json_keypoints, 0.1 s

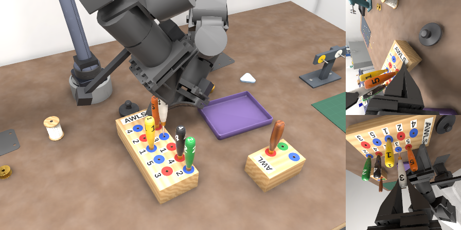R 267 53 147, 1 57 -82, -100 5 2, 17. L 194 60 55, 19 -71 -68, -25 63 -73, 0. Camera 632 -168 504, -61 40 -69, 54 84 0
{"right": {"points": [265.7, -15.3, 245.3, 285.1, 52.5, 146.5, 248.5, 54.3, 147.3]}, "left": {"points": [171.6, 145.5, 136.2, 191.8, 66.7, 47.4, 196.8, 54.1, 62.0]}}

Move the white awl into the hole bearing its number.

{"right": {"points": [266.4, -15.2, 235.2, 280.8, 53.0, 136.6, 254.2, 54.3, 137.2]}, "left": {"points": [171.9, 145.6, 136.3, 192.1, 66.9, 47.4, 197.1, 54.2, 62.1]}}
